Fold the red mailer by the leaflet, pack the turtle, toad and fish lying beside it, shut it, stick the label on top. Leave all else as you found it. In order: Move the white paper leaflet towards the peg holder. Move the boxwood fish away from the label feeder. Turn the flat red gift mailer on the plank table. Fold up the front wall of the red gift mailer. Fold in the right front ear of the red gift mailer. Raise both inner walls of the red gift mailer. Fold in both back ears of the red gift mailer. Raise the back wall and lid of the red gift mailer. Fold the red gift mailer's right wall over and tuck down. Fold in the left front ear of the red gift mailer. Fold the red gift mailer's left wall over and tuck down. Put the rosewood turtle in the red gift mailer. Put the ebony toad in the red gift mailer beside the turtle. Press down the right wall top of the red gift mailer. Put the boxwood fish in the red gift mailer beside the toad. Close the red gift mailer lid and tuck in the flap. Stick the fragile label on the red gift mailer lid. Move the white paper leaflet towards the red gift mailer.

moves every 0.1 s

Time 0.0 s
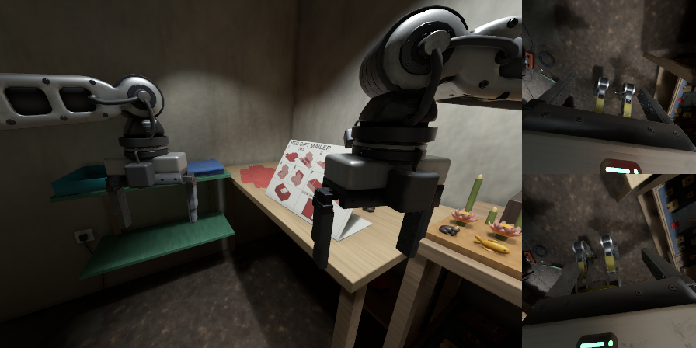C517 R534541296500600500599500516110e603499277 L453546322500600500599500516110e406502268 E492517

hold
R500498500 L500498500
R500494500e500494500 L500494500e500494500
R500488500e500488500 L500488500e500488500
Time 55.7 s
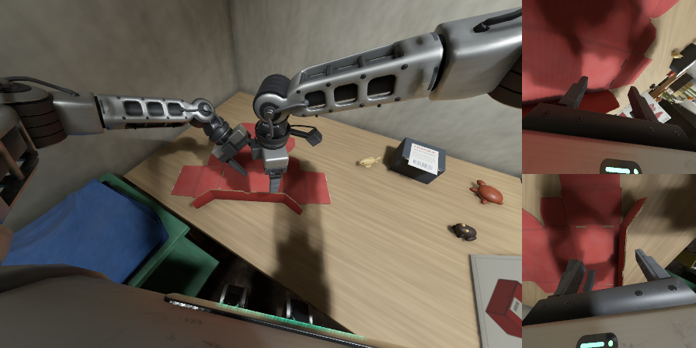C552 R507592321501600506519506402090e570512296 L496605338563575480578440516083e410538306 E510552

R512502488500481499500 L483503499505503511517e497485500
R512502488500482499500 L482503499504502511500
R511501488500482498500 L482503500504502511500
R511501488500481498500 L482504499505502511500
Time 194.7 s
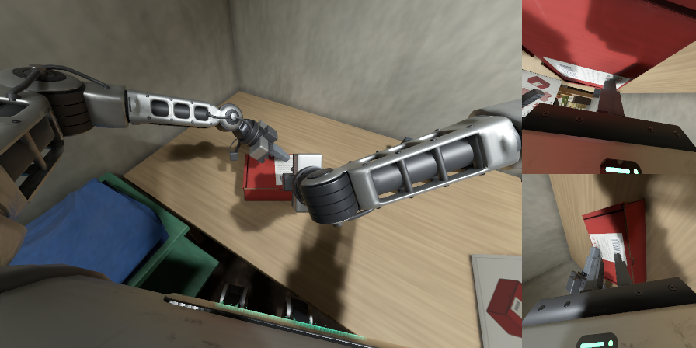C552 R524587319499573569501569427020e591525291 L521599343575566502498499600000e420535312 E510552

R520468495483500500500 L499503499
R521467495482500500500 L499498499
R520468495483500500500 L500491497
R516473495485500500500e516478482 L500487488
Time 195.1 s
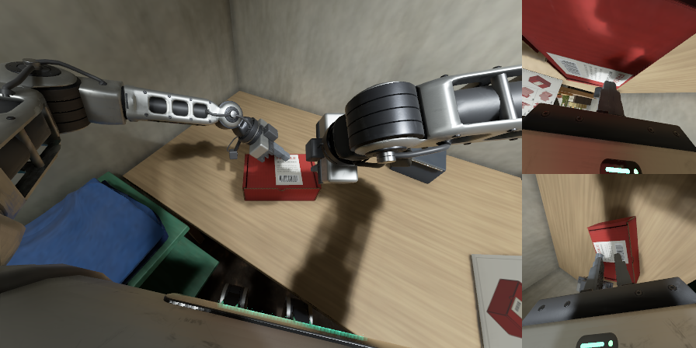C552 R532574317499586551501551414020e603513281 L521597342574567501499500600000e420534311 E510552

R512479495488500500500 L500491478
R507489498 L500501479
R503498500498500500500 L500509485
L500513492
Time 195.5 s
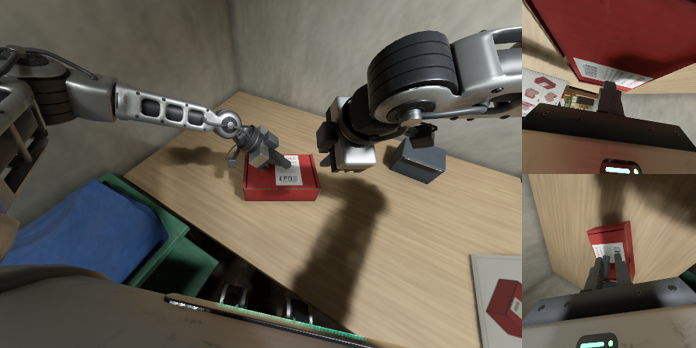C552 R535569316498591541501541409020e606509278 L521598334574567501498500600000e419529311 E510552

L500513496
L500509499
L499504500
R500500500 L499498500
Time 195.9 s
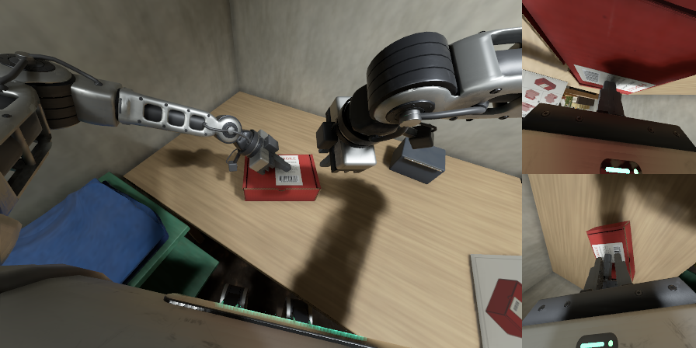C552 R535569316499591541501541409020e606509278 L521599333575567502498499600000e419531311 E510552

L499491498
L500487487
L500490477
L500500477
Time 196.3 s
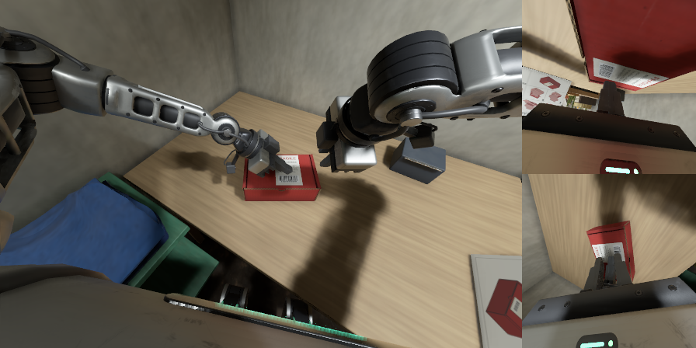C552 R535569316499591541501541409020e606509278 L521595328574567501498500600000e419525311 E510552

L500509484
L500514492
L501514497
L500509499
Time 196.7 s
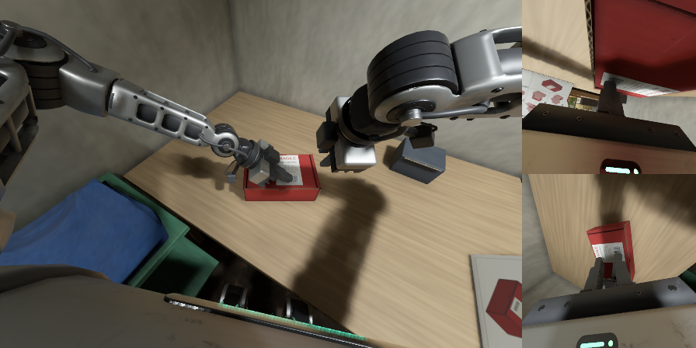C552 R535569316499591541501541409020e606509278 L522600324575566502499499600000e421523312 E510552

L499504499
L498496500
L496487501
L486480501
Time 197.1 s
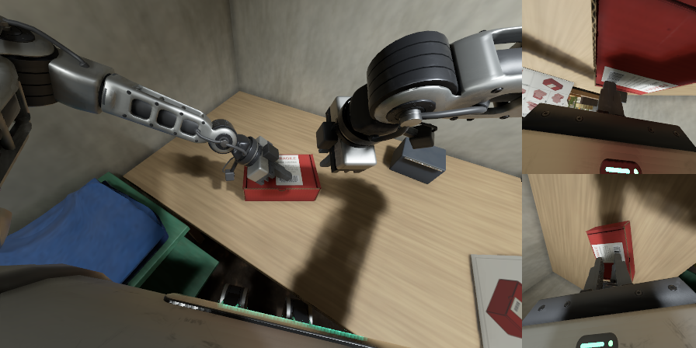C552 R535569316499591541501541409020e606509278 L520596324574567501499500600000e420521311 E510552

L472481501
L463481502
L460481502
L461481501
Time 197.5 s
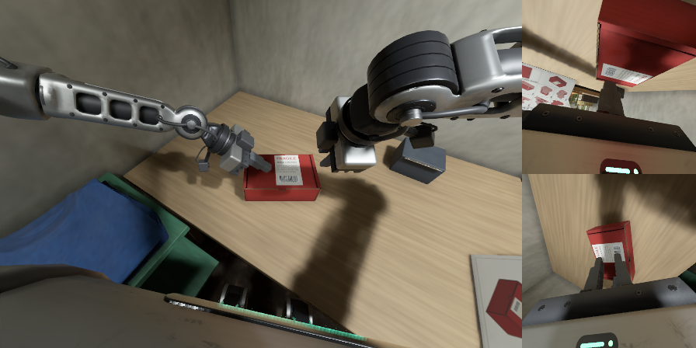C552 R535569316498591541501541409020e606509278 L504588324574567502498500600000e403522302 E510552

L463482501
L469485502
L476489501
L487494501
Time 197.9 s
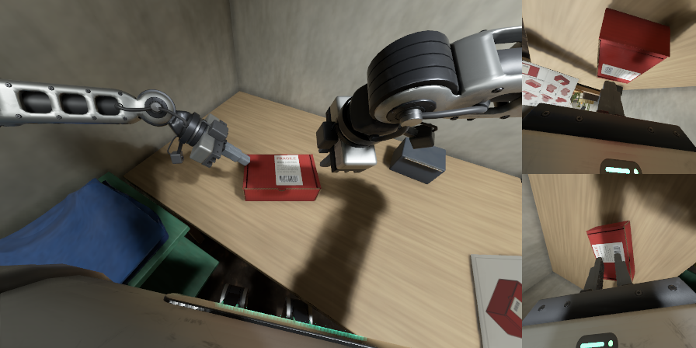C552 R535569316499591541501541409020e606509278 L491582325574567501498500600000e391524291 E510552

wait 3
L500500500
hold
hold
B500500497
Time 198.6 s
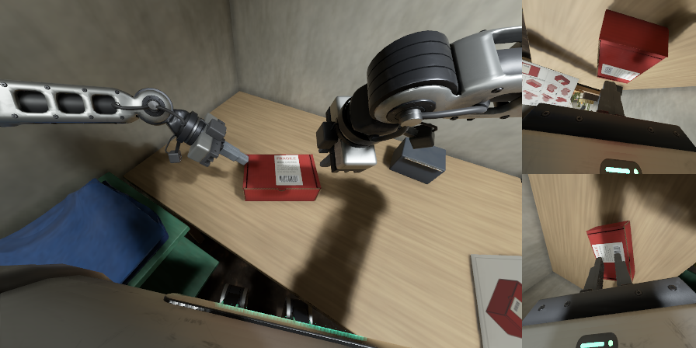C552 R535569316499591541501541409020e606509278 L491581325574567501499500600000e390524290 E510552

B500500489
B501500477
L501500500 B501500464
R501501500 B501500453
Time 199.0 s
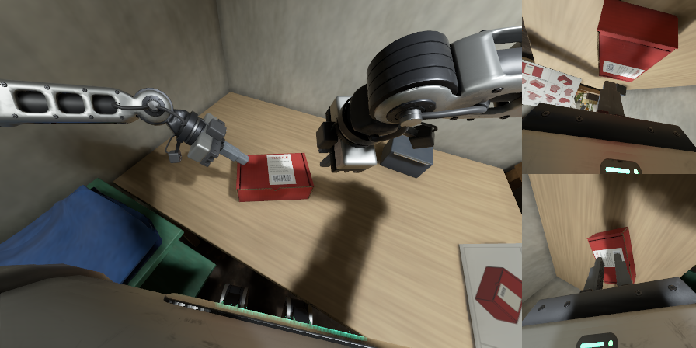C552 R535569316499591541501541409020e606509278 L491581325574567501499500600000e390524290 E510552

L501500500 B501500444
R501500499 L501500500 B501500436
B502500430
B502500426
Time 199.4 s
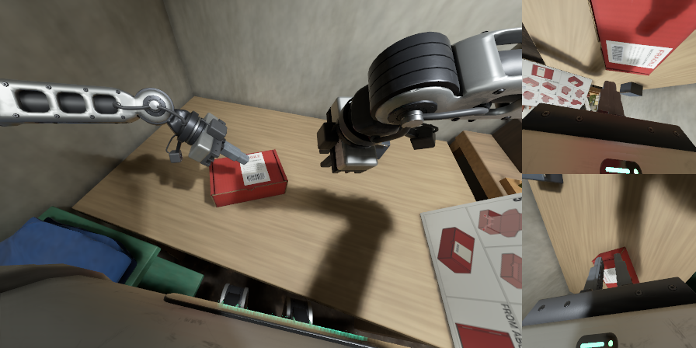C552 R535569316499591541501541409020e606509277 L492581325574567501499500600000e390524290 E510552

B502500424
B501500424
B501500426
B502500430
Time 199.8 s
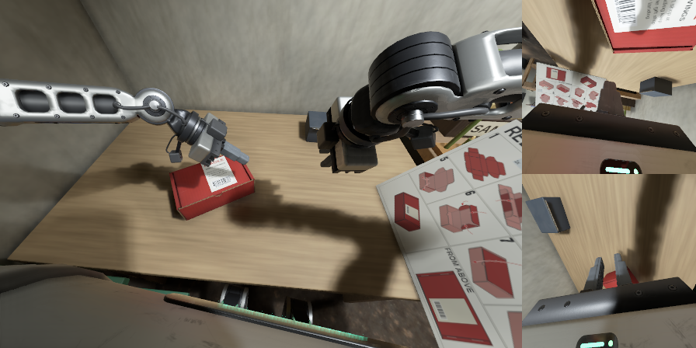C552 R535569316498591541501541409020e606509277 L492582325574567501499500600000e390524290 E510552

B502500436
B501500444
B501499454
B501500465
